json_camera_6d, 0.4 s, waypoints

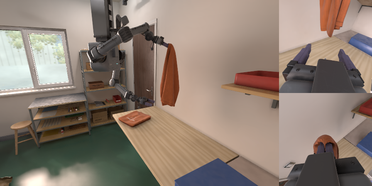R 273 -425 1245, 89 46 3, -11 28 -96, 7. L 135 110 1438, 92 25 -30, -36 26 -90, 94. Base. Camera 1587, -2 -96 -27
{"right": {"position": [0.273, -0.425, 1.245], "rotation": [0.450, -0.843, -0.294, -0.106, 0.276, -0.955], "gripper": 0.007}, "left": {"position": [0.135, 0.110, 1.438], "rotation": [0.149, -0.932, -0.332, -0.359, 0.262, -0.896], "gripper": 0.094}, "base": [0.000, 0.000, 0.000]}

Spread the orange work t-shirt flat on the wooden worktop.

{"right": {"position": [0.273, -0.426, 1.245], "rotation": [0.449, -0.844, -0.293, -0.107, 0.275, -0.955], "gripper": 0.006}, "left": {"position": [0.135, 0.110, 1.438], "rotation": [0.149, -0.932, -0.332, -0.359, 0.262, -0.896], "gripper": 0.094}, "base": [0.000, 0.000, 0.000]}
